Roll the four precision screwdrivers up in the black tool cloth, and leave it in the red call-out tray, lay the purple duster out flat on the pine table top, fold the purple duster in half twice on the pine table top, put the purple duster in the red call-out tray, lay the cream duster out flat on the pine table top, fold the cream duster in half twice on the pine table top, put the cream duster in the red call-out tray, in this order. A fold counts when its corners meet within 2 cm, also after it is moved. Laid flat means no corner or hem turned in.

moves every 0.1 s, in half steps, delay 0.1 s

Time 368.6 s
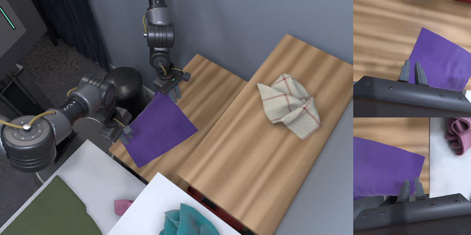C562 R452747357523596487453500412014e415653316 L496747400522595479431500427014e479646466

hold
hold
hold
L500502500
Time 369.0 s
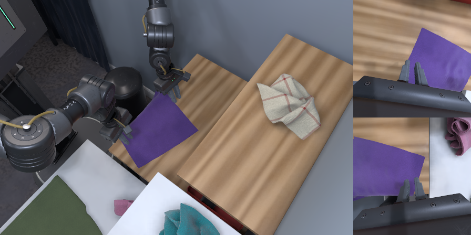C562 R452747357523596487453500412014e416653316 L496747400523595479431500427014e479646466

hold
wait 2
L498498500
hold
R500498500e501500502 Le501502502
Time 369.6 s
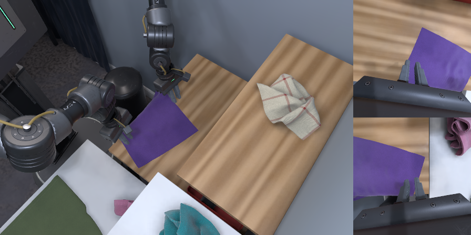C562 R452747357523596487453500412014e416653316 L495747400522595479431500427014e479646466

Re502502500 Le501504504
Re502504499 Le501506504
Re502506499 Le501506504
Re502508499 Le500508506
